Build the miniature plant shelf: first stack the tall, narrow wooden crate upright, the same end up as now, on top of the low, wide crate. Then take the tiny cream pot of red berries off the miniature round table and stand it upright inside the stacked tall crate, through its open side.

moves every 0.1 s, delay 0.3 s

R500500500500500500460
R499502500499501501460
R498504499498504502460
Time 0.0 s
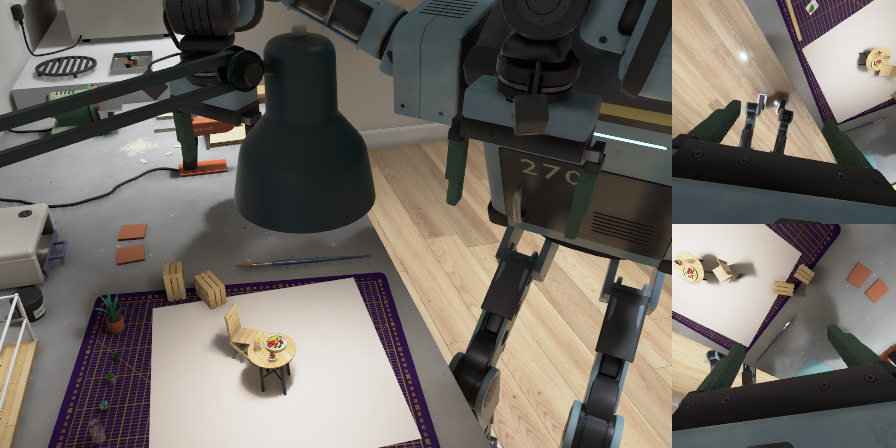C533 R459597434500600501415500552110e470543510 L542582377500600500415500552110e613540348

R496508498497507503460
R494512498496510505472
R493514497495513507500
R492516497494515508500
R491517497494516509500
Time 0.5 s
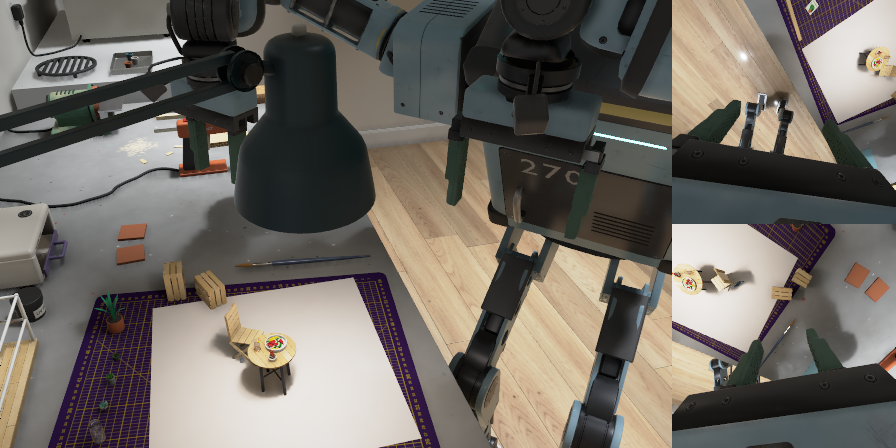C533 R458600433496600497419499559051e470545511 L542582377500600500415500552110e613540348

R491517497494516509500
R491517497494516509500
R491517497493516509500
R491518497493516508500
R491519498493515508500
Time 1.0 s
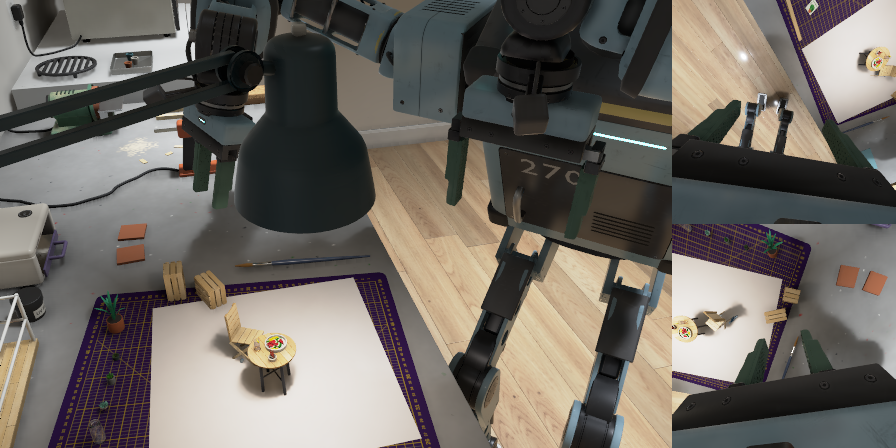C533 R452610431476597490443495582045e469550514 L542582377500600500415500552110e613540348

R490520498494515508500
R489521497494514508500
R488523497496511506500
R487524497498507503500
R489521497499503502500
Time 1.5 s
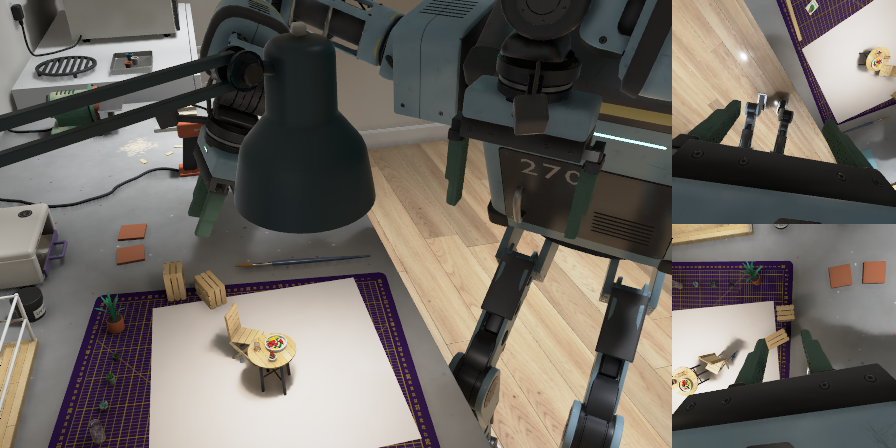C533 R447621430458590488469499595045e467553512 L542582377500600500415500552110e613540348

R492514498
R496507499
hold
R500501500
hold
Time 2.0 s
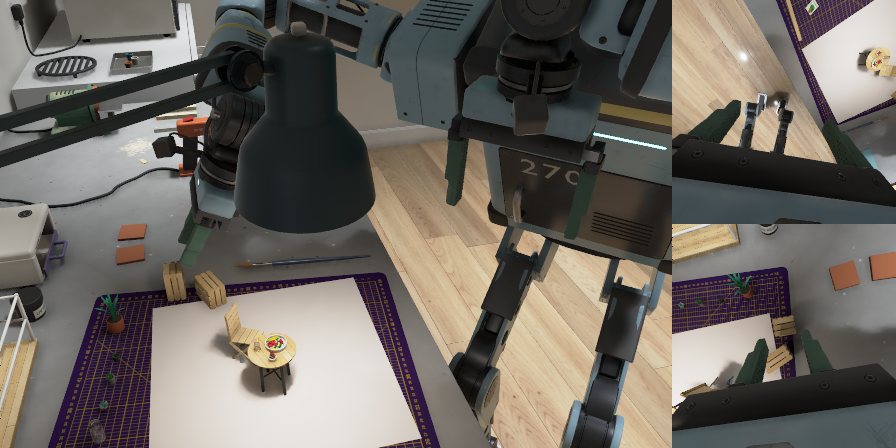C533 R442630429454588489475500597045e465554507 L542582377500600500415500552110e613540348

hold
R498503500
R496507500
R493512499499501499500
R491516498499502499500
R491518498
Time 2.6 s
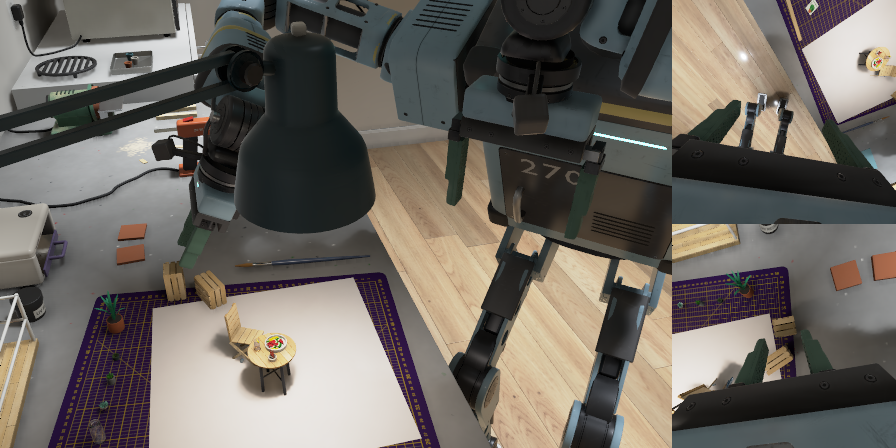C533 R441631429454588489475500597045e464554506 L542582377500600500415500552110e613540348

R492517497500500500497
R493514498
R495509499500500500497
R497505499
R499502500500500500497
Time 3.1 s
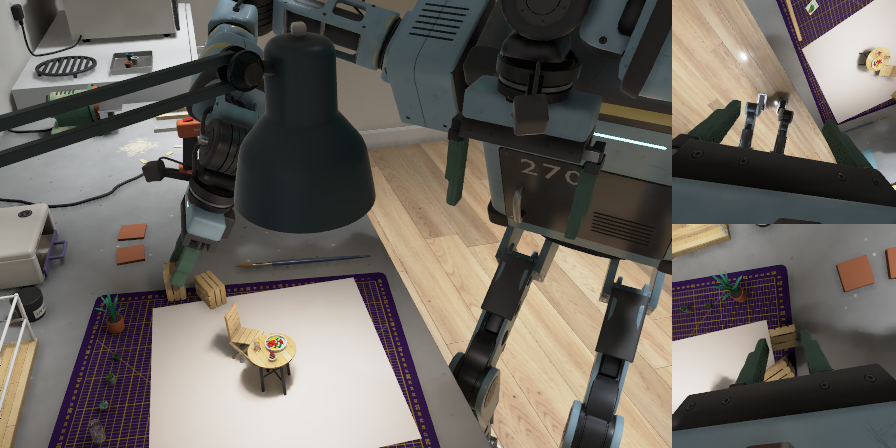C533 R437639428455589489477500597042e463555502 L542582377500600500415500552110e613540348

hold
R500500500500500500497
hold
R500500500500500500497
hold
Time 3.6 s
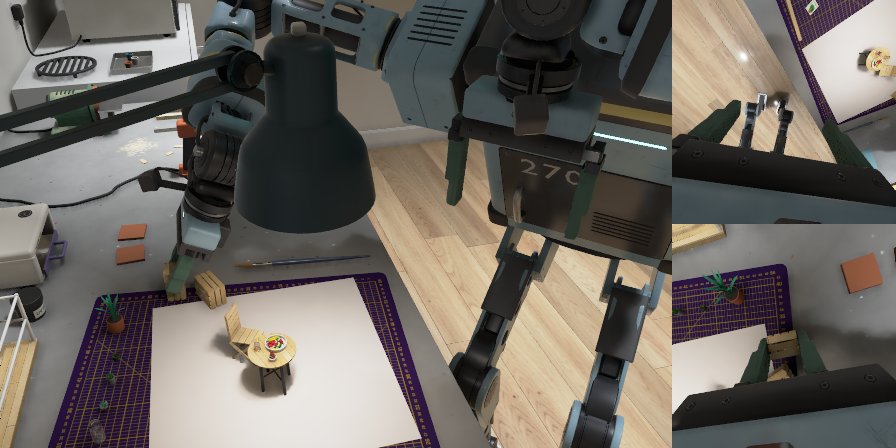C533 R436642427455589489477500597033e462555501 L542582377500600500415500552110e613540348

R500495500
R500488500
R502476500500498500500
R505464499500495500500
R510467498500490501500
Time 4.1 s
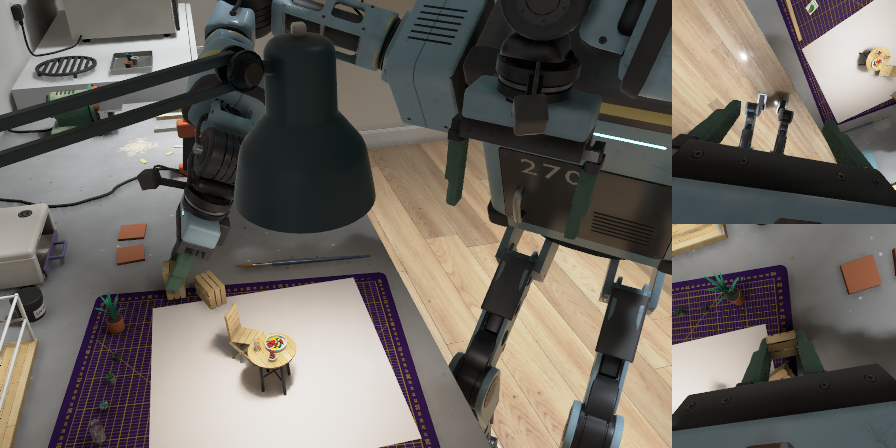C533 R436641427455589489477500597033e462555501 L542582377500600500415500552110e613540348

R516481496500485501500
R518492495500483500500
R518498496501483500500
R517502496501485500500
R515504497500488500500e501507505
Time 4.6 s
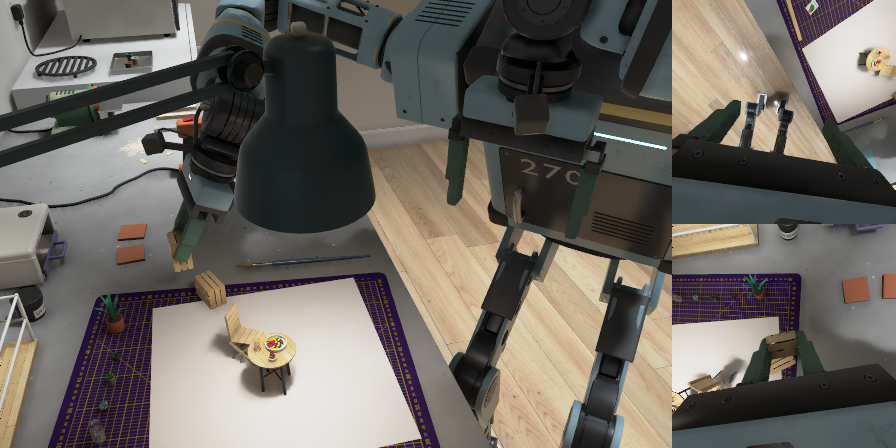C533 R441627426457588481460501592033e465556510 L542582377500600500415500552110e613540348

R511507498500492500500e500506503
R507509499e499504500
R504508500e499502498
Re500500499
hold
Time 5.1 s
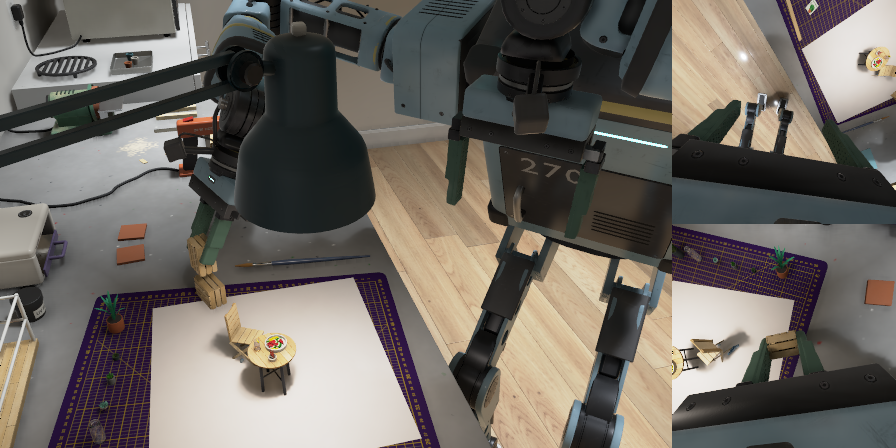C533 R449629424462588472440500580033e466560514 L542582378500600500415500552110e613540348

hold
R500500499
R500504499
R499508499500499500500
R499508499
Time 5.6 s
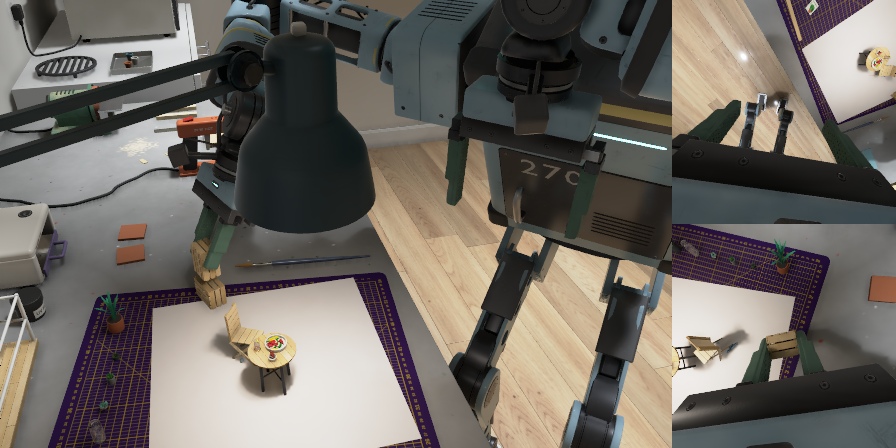C533 R450630424462588472440500580033e466561514 L542582377500600500415500552110e613540348

R500506499
R500504499
R500504500
hold
hold
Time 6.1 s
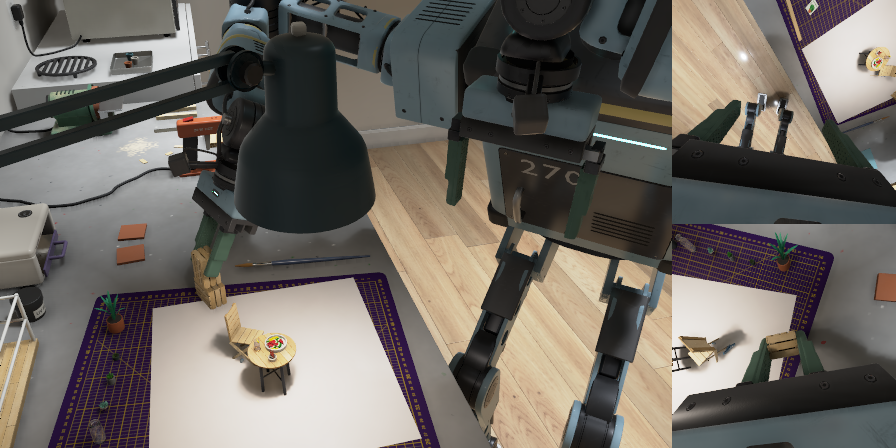C533 R450633424463588472440500580033e465561513 L542582377500600500415500552110e613540348

R500501500500500500517
hold
hold
hold
R501497501
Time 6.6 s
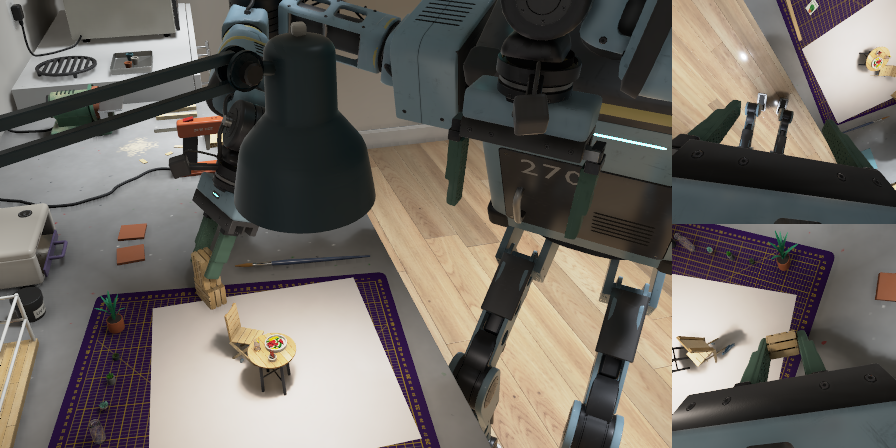C533 R450634424462588472440500580049e465561512 L542582377500600500415500552110e613540348

R504492503
R506486505
R508481506
R508482506
R506487505
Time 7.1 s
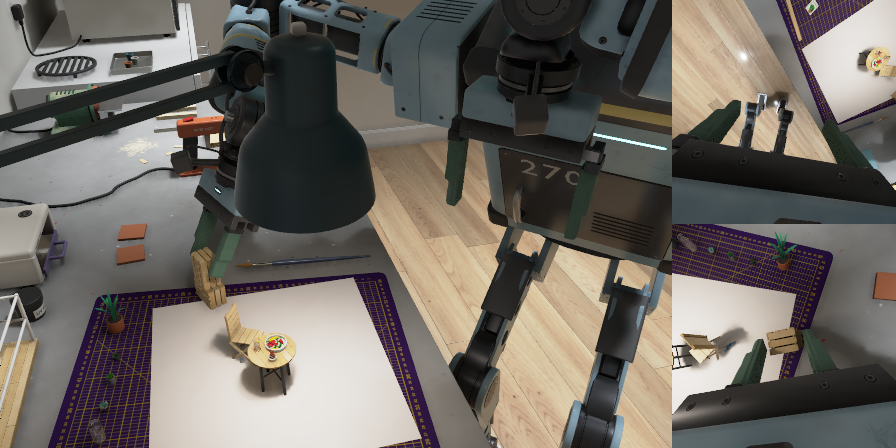C533 R451631425462588472440500580050e466562515 L542582377500600500415500552110e613540348

R503492503
hold
hold
hold
R500498500 L500498500
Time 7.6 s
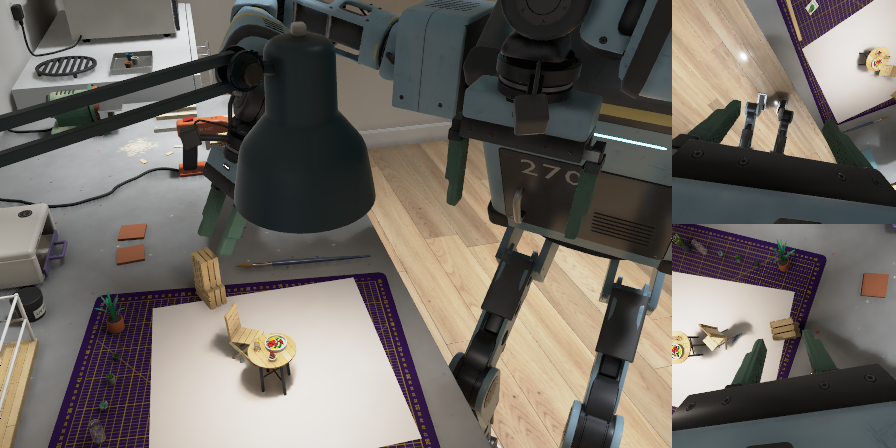C533 R454624427462588472440500580050e468558517 L542582377500600500415500552110e613540348

R500492500e500499502 L500492500e496504497
R500484500e499497503 L500485501e494503497
R499479500499500500500e499493503 L500479500e495497499
R500475500e500491503 L501474500499500500500e495492501
R500476500e499491502 L500476500e496489502
R500478500e499492501 L500479500e498487502
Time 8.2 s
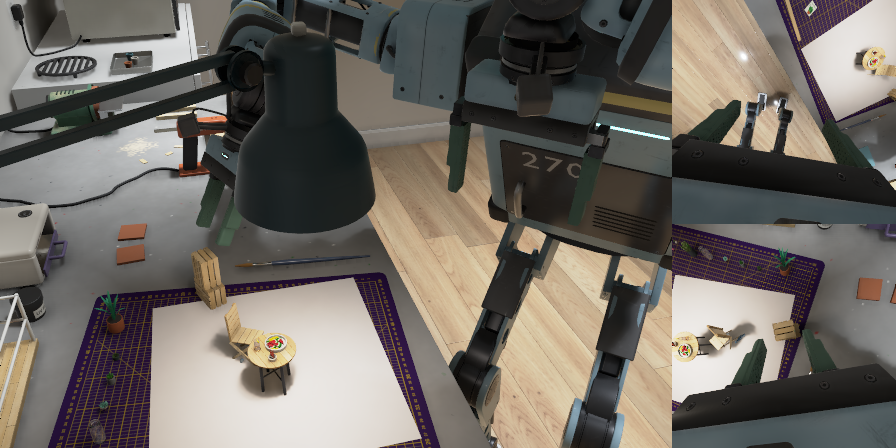C533 R454619427462588472440500580050e468558518 L542577378500600500415500552110e611541348

R500479500e499491501 L500480500e499487502
R500479500e500486501 L500479500e499486502
R500479500500500501500e500479500 L500479500e499485502
R500480500e501472499 L500479500e499484503
R500481500e502469499 L500481500e500485503
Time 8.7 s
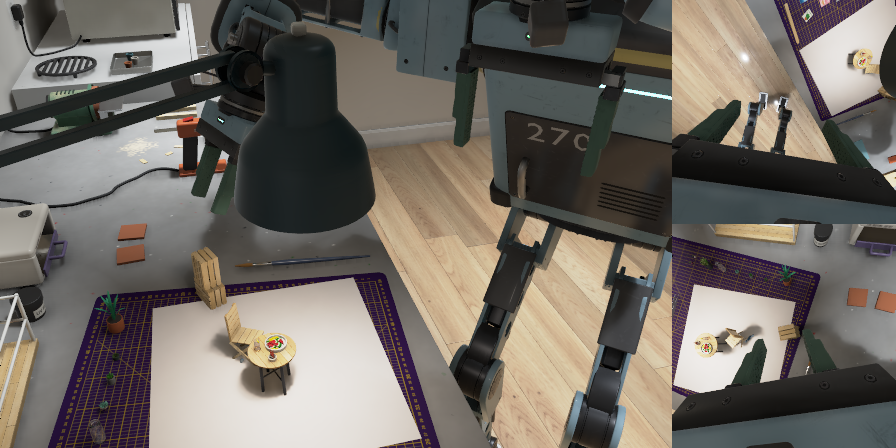C533 R454606427462588471440501580050e468552519 L542563378500600499415500552110e610535349

R500484500e502472499 L500485500e500489502
R500489500e501474498 L500489500e499492501
R500495500501500499500e500477496 L499495499501500500500e500496500
R500500500e500487497 L499500499e499501499
hold
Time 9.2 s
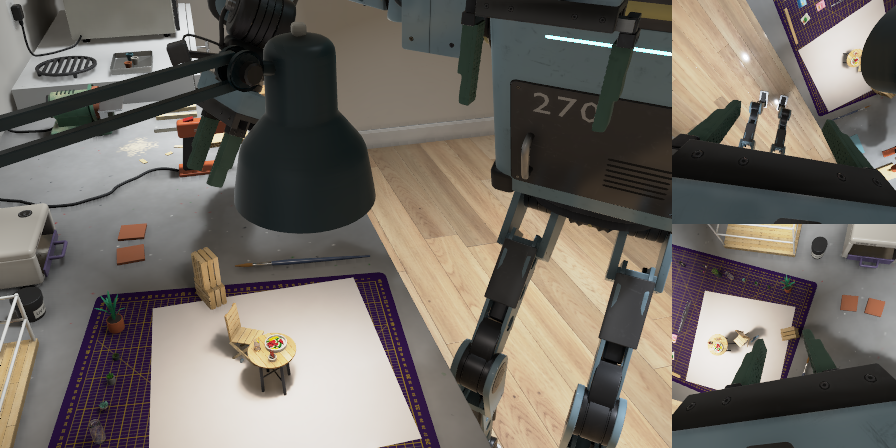C533 R454596427462588471440500580050e468535519 L542553378500600499415501552110e609526350

R500499500
L500498501
R501499500500500500464
R500499498499499500500
R499499496498497500500
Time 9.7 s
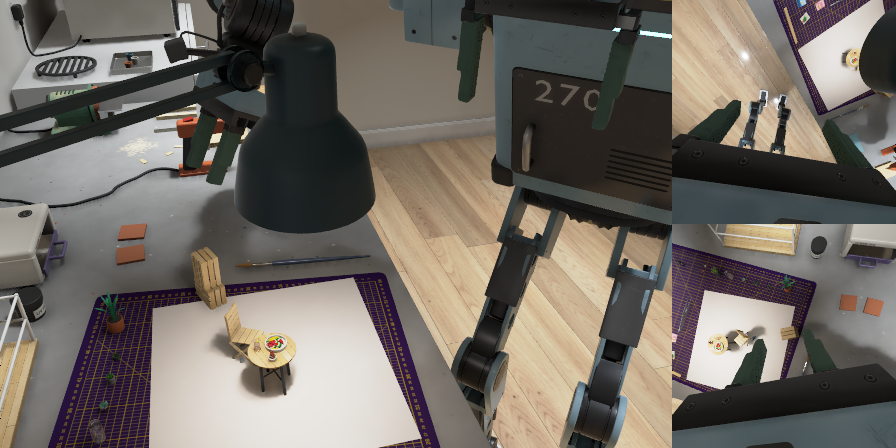C533 R454596427462588472440500580050e468532518 L542553377500600500415500553110e609526350

R498500493496493500500
R498499489495489499500
R498499486494487499500
R499500484493485499500
R499500483492484499500
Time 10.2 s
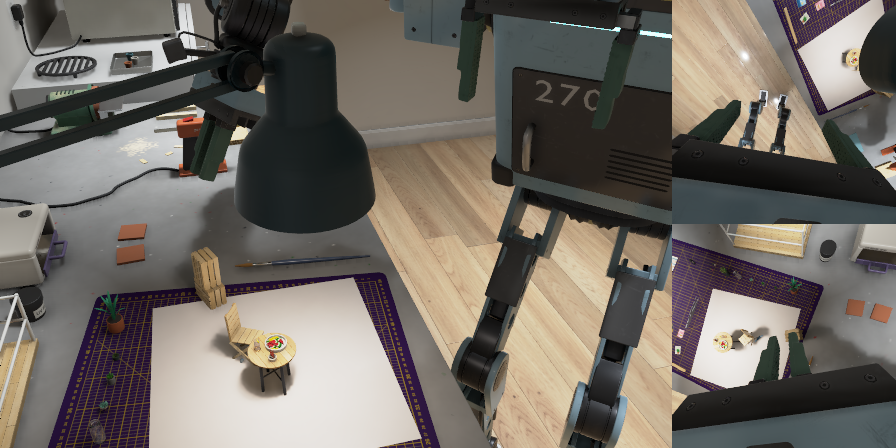C533 R453596425465587465434503575014e468536519 L542553377500600500415500553110e609526350

R499500483492484500500e502536503
R500501484492484500500e503527503
R502502484492484500500e502520500
R503503483493484500500e500515497
R503503484493483500500
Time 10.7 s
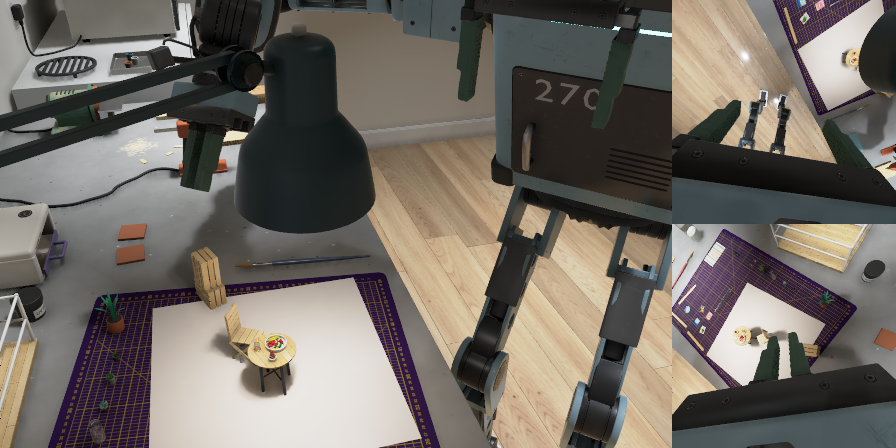C533 R453596416480581446415513551014e469553522 L542553378500600500415500553110e609526350

R504503484493483500500
R505505485493484501500
R507505485493483502500
R508507485493483502500
R509508485493484502500
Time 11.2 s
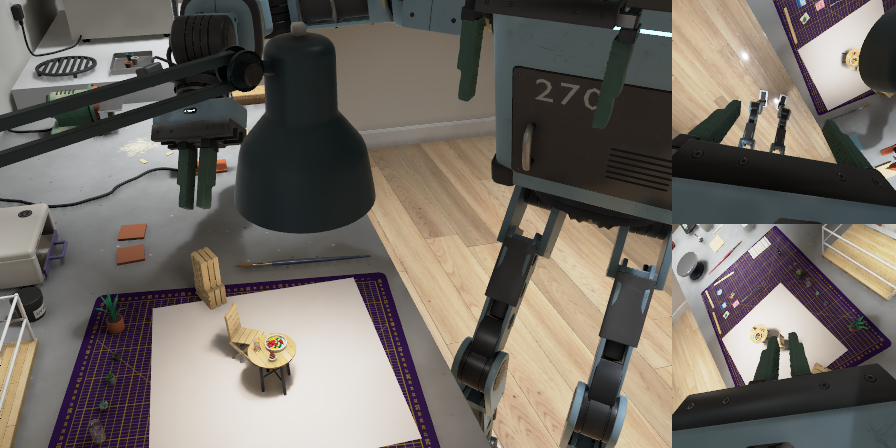C533 R455598406501572431403519517014e469566519 L542553377500600500415500553110e609526350

R510509486493484502500
R511510486493483502500
R513512486494483503500
R514513487494484504500
R514513487494484504500
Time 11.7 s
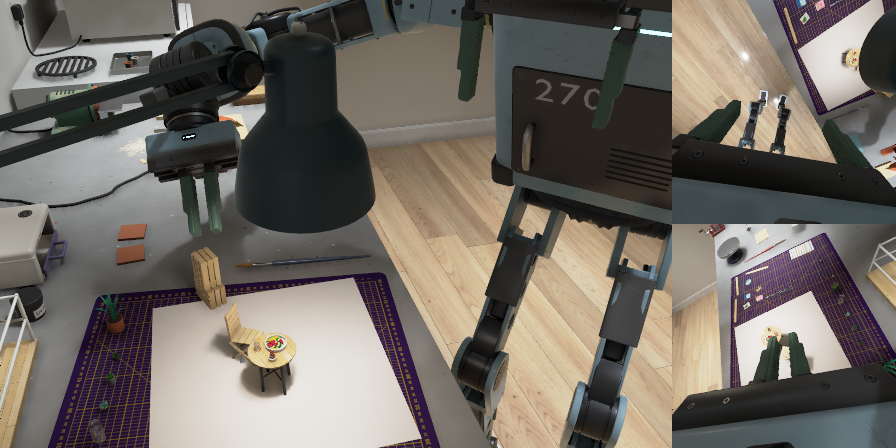C533 R460602399520564426402516487014e470577513 L542553377500600500415500553110e609526350

R515514486493484503500
R516515486493484503500
R516517485494484503500
R515517484495486503500
R515519485496490502500
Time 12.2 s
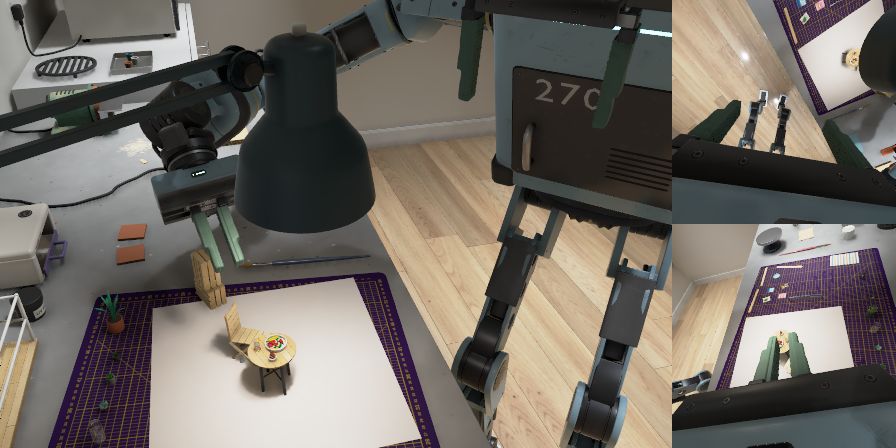C533 R468609391540556428411507456014e473589503 L542553377500600500415500553110e609526350

R513519486498494501500
R509516489
R506511492
R503506496
hold
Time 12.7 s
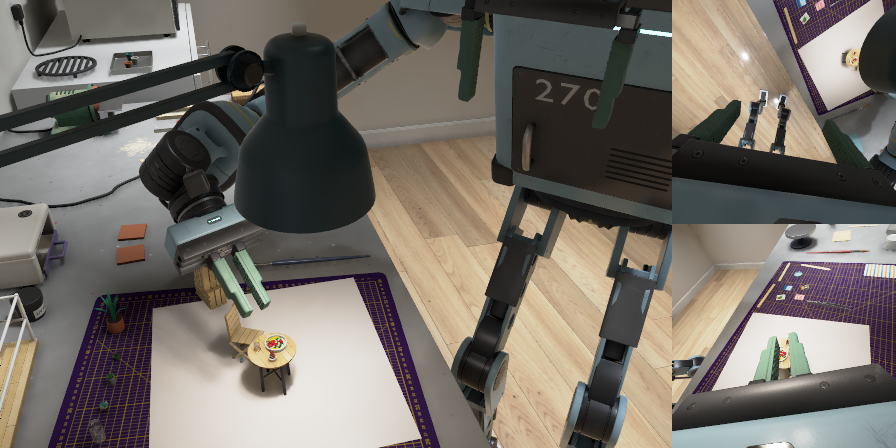C533 R476619383552553433421500438014e477598491 L542553377500600500415500553110e609526350

hold
R500501499
R502504497
R505506494
R506508492
R506509492
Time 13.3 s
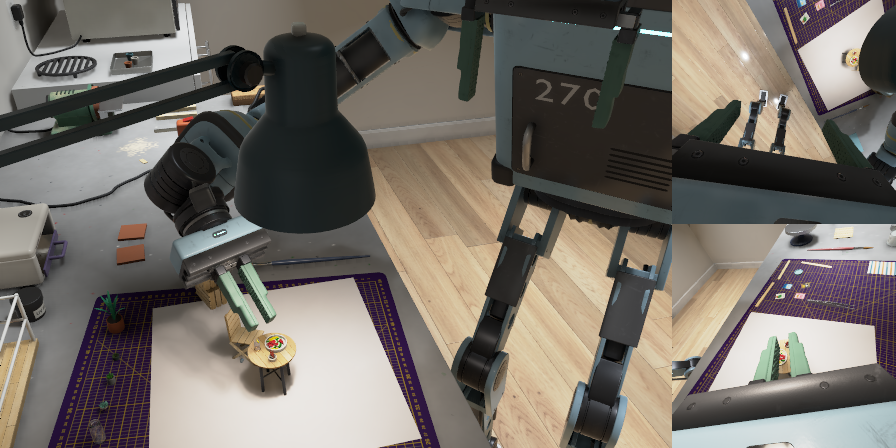C533 R477622381552553433421500439014e478600489 L542553377500600500415500553110e609526350

R505509494500499501500
R503508496
R502507497500500500500
R502506498
hold
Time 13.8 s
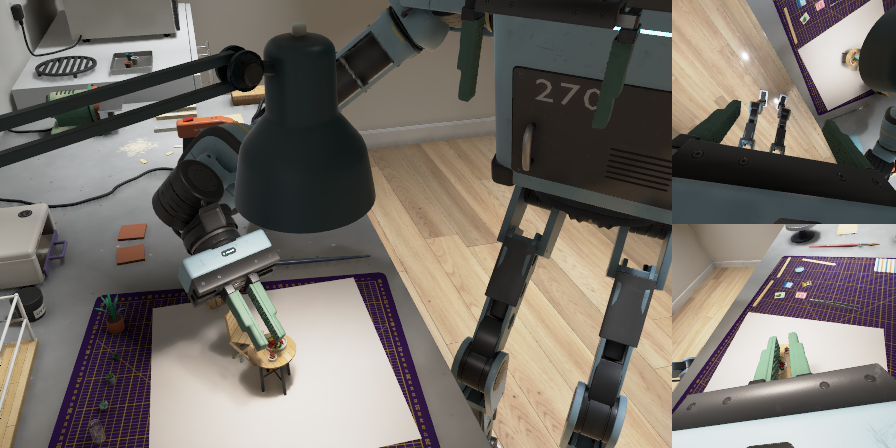C533 R480626378552553433422499438014e479602486 L542553377500600500415500553110e609526350

R500501500
R500500500500500500497
hold
R500500500500500500497
hold
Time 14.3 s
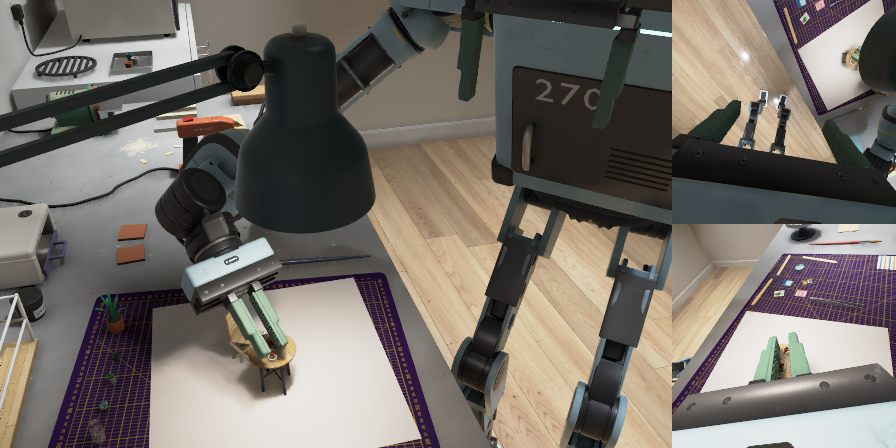C533 R480628377552553433421500438011e480603485 L542553377500600500415500553110e609526350

R500500500500500500497
hold
hold
hold
R500493500
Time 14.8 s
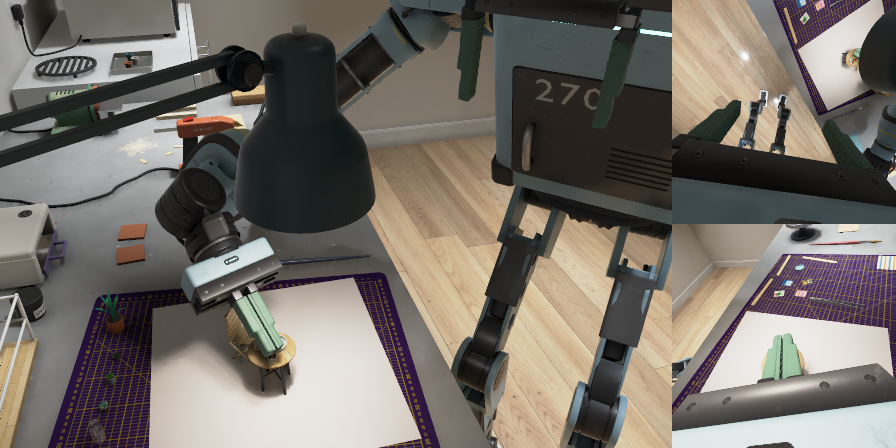C533 R480628377552553433421500438001e480603485 L542553377500600500415500553110e609526350

R500485500
R499478502499502500500
R499476504499504500500
R497485509499509500500
R495496513498514500500
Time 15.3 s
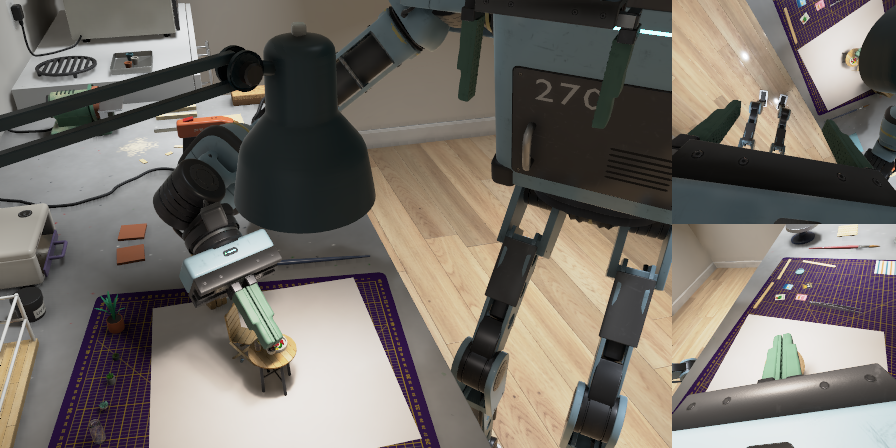C533 R480624377552553433421499438000e479602485 L542553377500600500415500553110e609526350

R495502517497517500500e504497539
R494503518497518500500
R494504519497518500500
R494504519497518500500
R494503519497518501500
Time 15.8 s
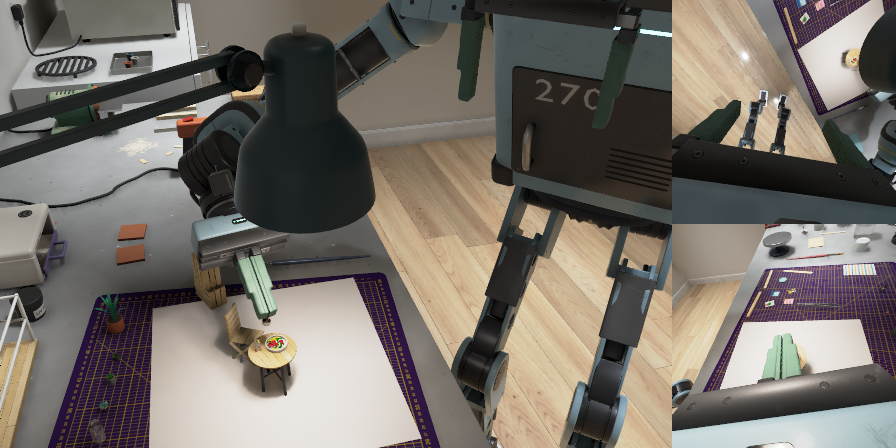C533 R478619384534551421409497459000e479600499 L542553377500600500415500552110e609526350

R494503519497518501500
R494504519497518500500
R494504519497519500500e536525519
R493504520497519500500e545532514
R493504521497519500500
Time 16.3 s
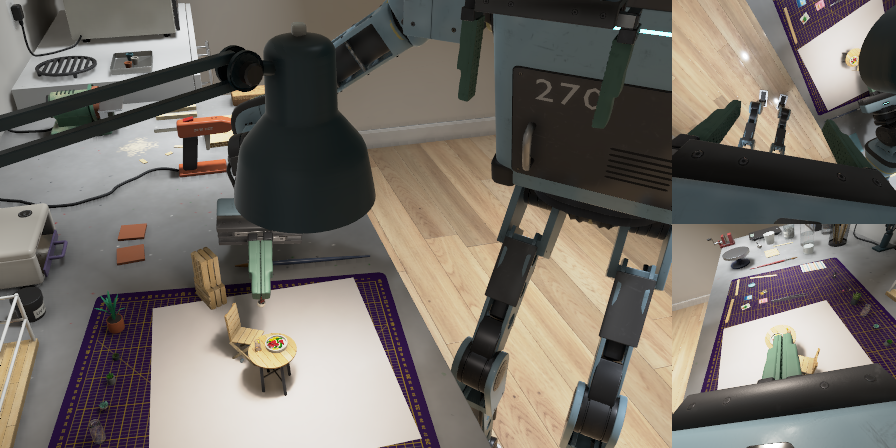C533 R475621394505546411400495492000e484598517 L542553378500600500415500553110e609526350

R493505521497519500500
R493505521497519500500
R493504522498519501500
R494504522498518501500
R494504522497518500500
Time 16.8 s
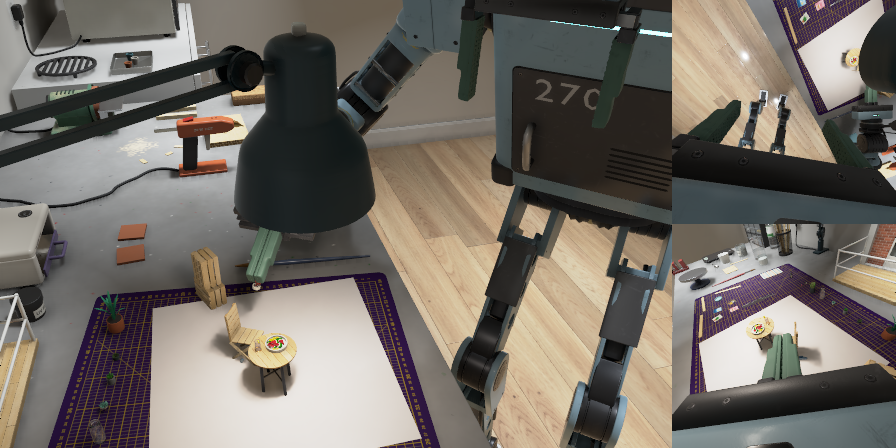C533 R471623407470540414405496531000e514615525 L542553378500600500415500553110e609526350

R494504523497519500500
R494504523498519501500
R494505522498519501500
R493505521497517500500
R492505520497515500500
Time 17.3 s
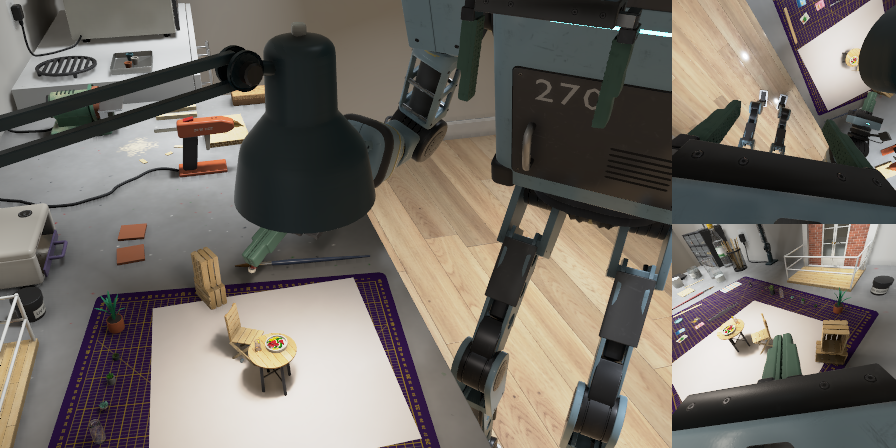C533 R468625418444537426420498560000e538623522 L542553377500600500415500553110e609526350

R488507517498512500500
R484509513499508500500
R485507508
R489505504
R494502502
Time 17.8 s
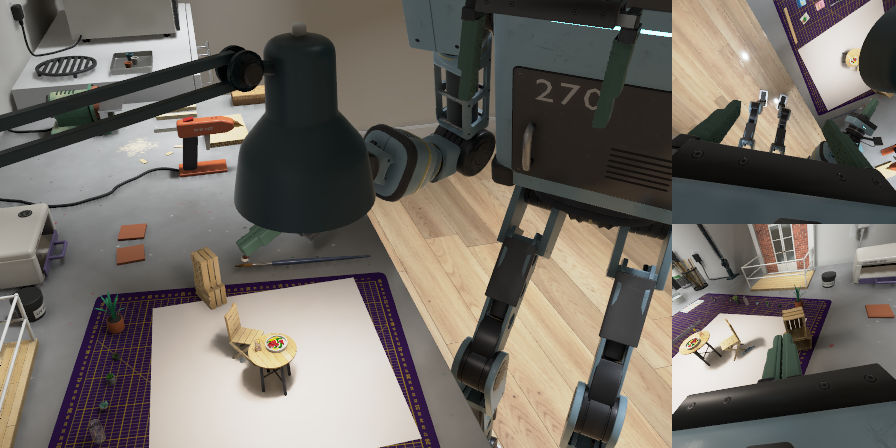C533 R462628429425534443439500579000e559626511 L542553377500600500415500553110e609526350

hold
hold
R496503496
R492505492501500500500
R491504491501500499500
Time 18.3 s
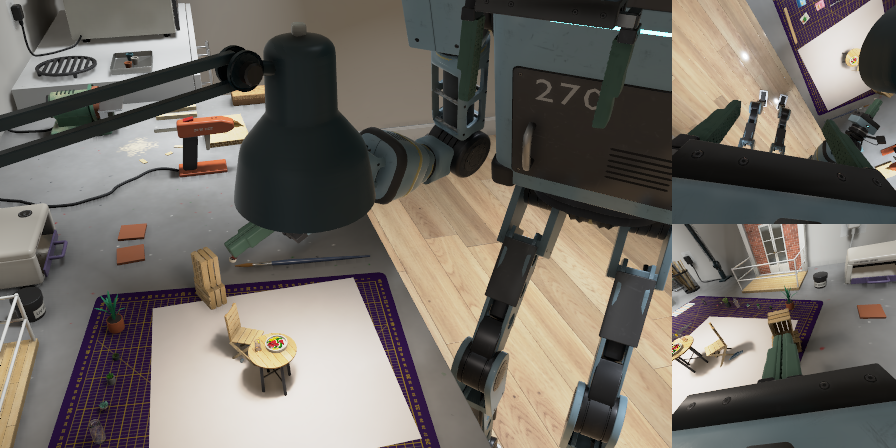C533 R458630430424533444440500580000e557626511 L542553377500600500415500553110e609526350

R492503492501500499500
R493502493
R493501494
R494501496
R495501497
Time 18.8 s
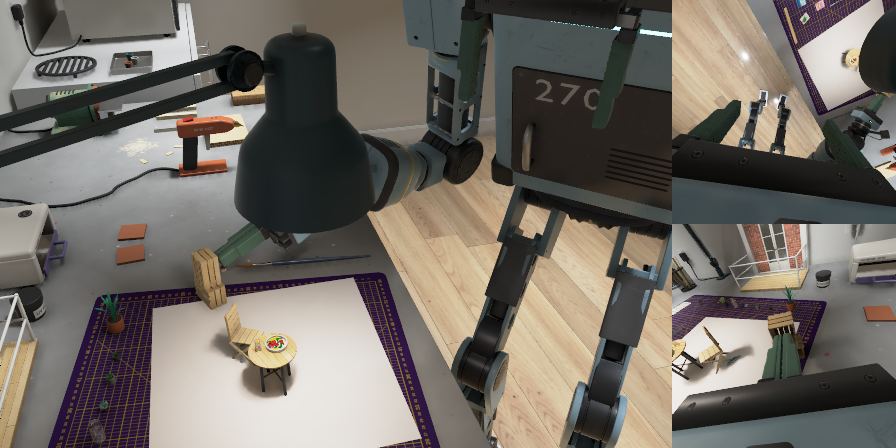C533 R454632426425535444440500580000e552628507 L542553377500600500415500553110e609526350

R495501497
R496501497
R497501498
R499502499
hold
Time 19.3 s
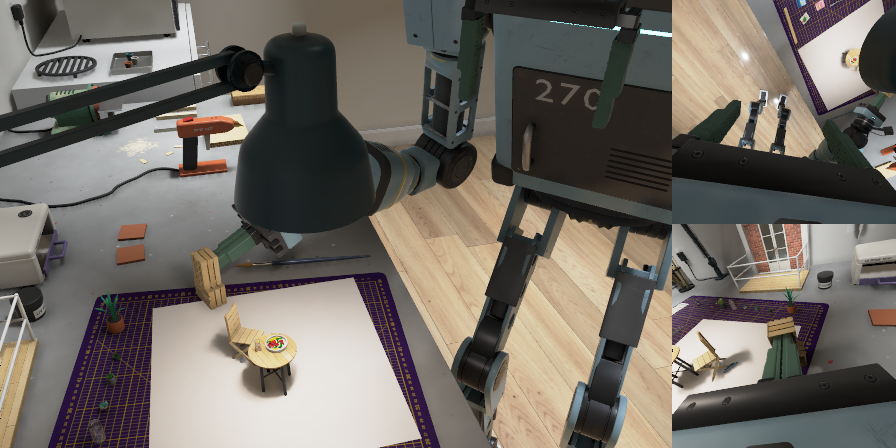C533 R451633424425535444440500580000e550629505 L542553377500600500415500553110e609526350

R500501500
hold
hold
R500500500500501500507
hold
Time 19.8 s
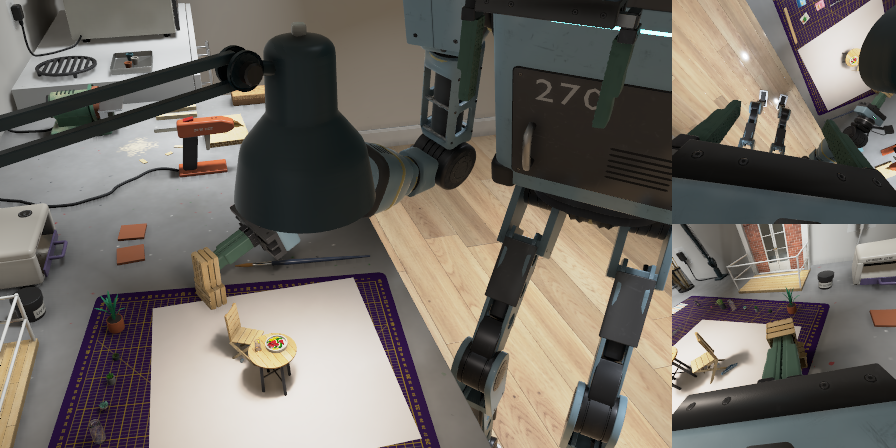C533 R451633424425535444440500580000e549629505 L542553377500600500415500553110e609526350

hold
hold
hold
hold
R501500500
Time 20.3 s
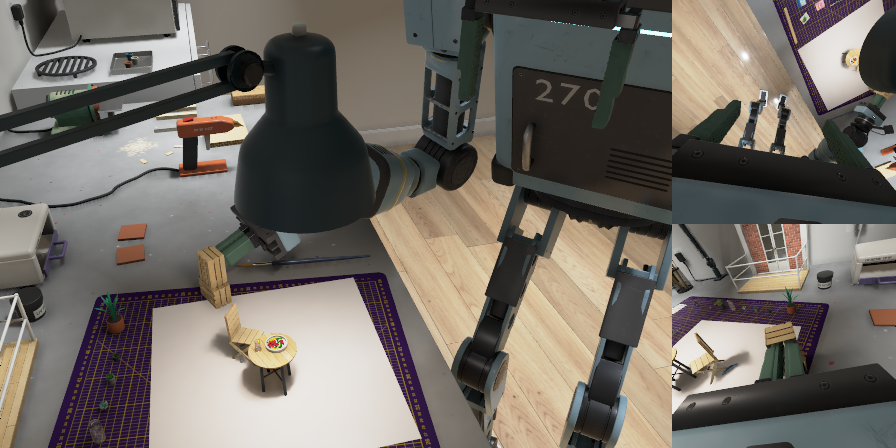C533 R451633424424535445441500581005e550629504 L542553377500600500415500553110e609526350

R502500501
R503500502
R504499502
R505497503
R506497504
R506497505
R506497505
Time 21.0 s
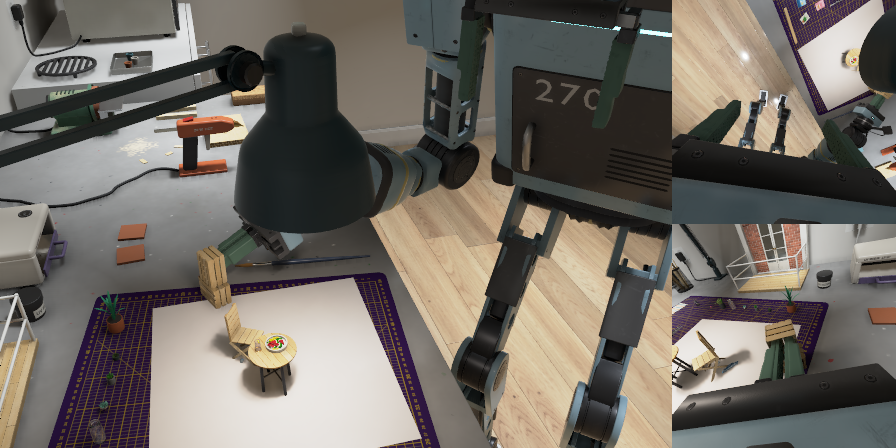C533 R452633425424535445441500581005e551629505 L542553377500600500415500553110e609526350

R506498504
R505499503
R504500503
R504501503
R503503502
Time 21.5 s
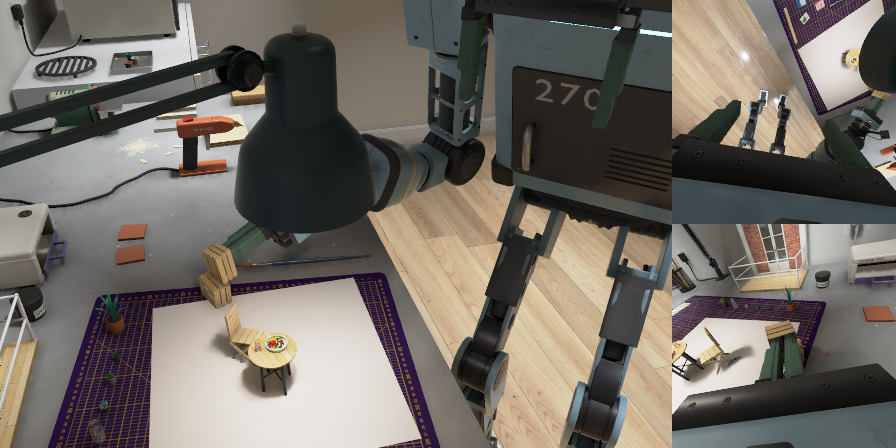C533 R455631427424535445441500581005e554628507 L542553377500600500415500553110e609526350

R501503501
hold
R500501500
hold
hold
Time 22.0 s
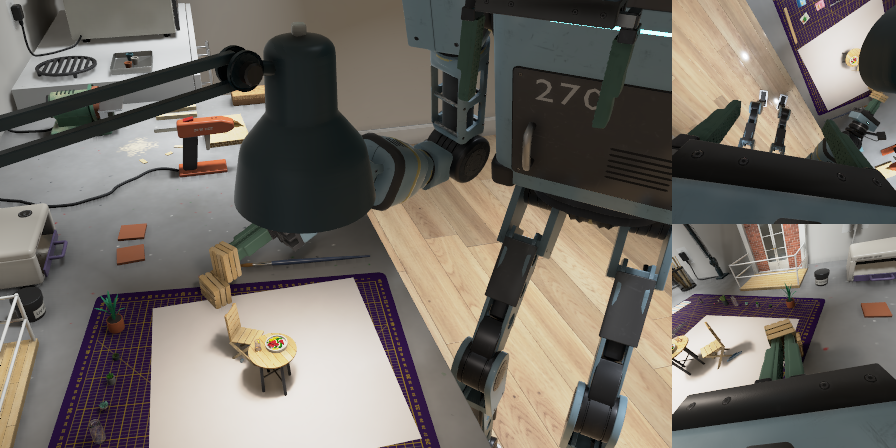C533 R457632428424535445441500581005e556627508 L542553377500600500415500553110e609526350

hold
R499499499
R498498498
R497498498
R496498497
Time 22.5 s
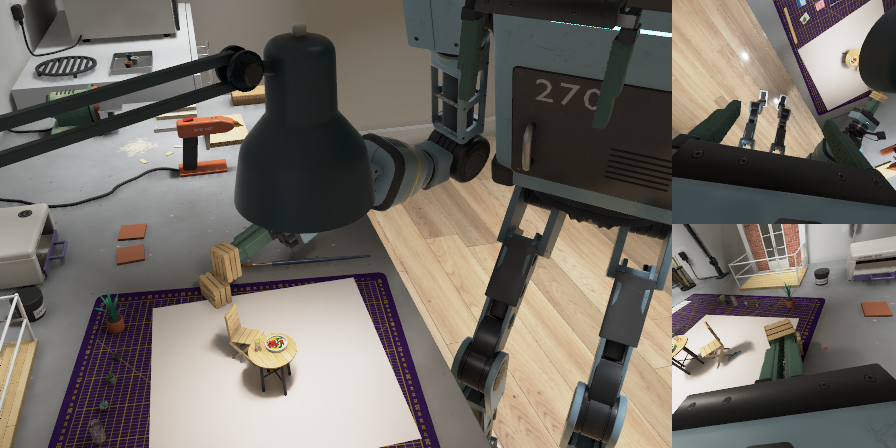C533 R457633428424535445441500581005e556627508 L542553377500600500415500553110e609526350

R495498497
R495498497
R495498497
R496498497
R496498497
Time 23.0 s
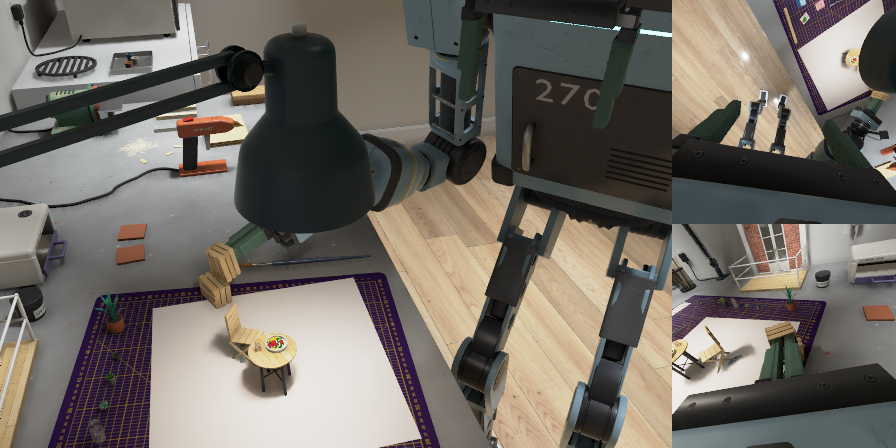C533 R455631427424535445441500581005e554628507 L542553377500600500415500553110e609526350

R496498497
R496499497
R497499498
R497499498
hold
